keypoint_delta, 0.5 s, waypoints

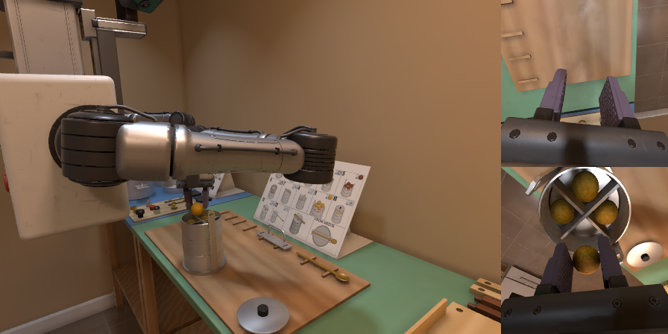R -152 265 775, 0 100 0, 100 0 1, 33. L -238 230 1059, 9 95 -29, -95 0 -30, 42. Base. Camera 1331, -1 21 98, 100 3 0

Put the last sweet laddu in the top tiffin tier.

R500518500503500499494500500 L500500500 B500500500
